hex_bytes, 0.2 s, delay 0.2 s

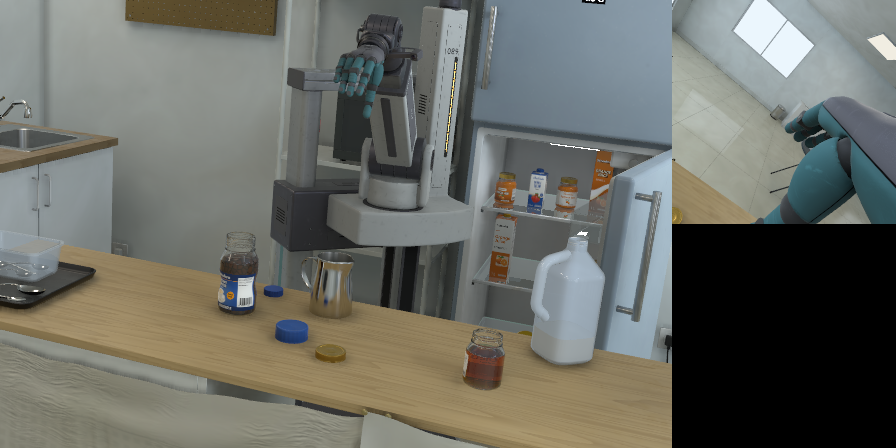R 68 211 1771, -12 90 -43, -25 -44 -86, 93, tips 15 -10 122, 21 103 119, 4 105 123, -13 105 119, -28 102 98. Camera 670, 2 25 97, 100 -8 0

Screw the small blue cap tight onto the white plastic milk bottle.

5EB6E57A586F869712000800800800800800800800800800800800800800800800
